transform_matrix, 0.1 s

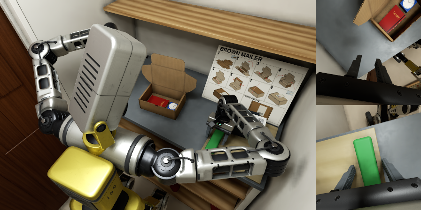R 375 -325 35, -23 4 -97, 16 99 0, 69. L 483 201 236, 17 0 -99, -87 -48 -15, 36. Base. Camera -193 -334 838, 60 32 -73, 41 -91 -5
right matrix: -0.960 0.164 -0.225 0.375 0.160 0.986 0.039 -0.325 0.228 0.001 -0.974 0.035; gripper: 0.069
left matrix: 0.469 -0.867 0.171 0.483 -0.879 -0.477 -0.005 0.201 0.086 -0.148 -0.985 0.236; gripper: 0.036
base: 0.000 0.000 0.000

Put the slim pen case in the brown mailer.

right matrix: -0.961 0.165 -0.223 0.373 0.160 0.986 0.040 -0.325 0.227 0.003 -0.974 0.025
left matrix: 0.469 -0.866 0.171 0.482 -0.879 -0.477 -0.005 0.202 0.086 -0.148 -0.985 0.236
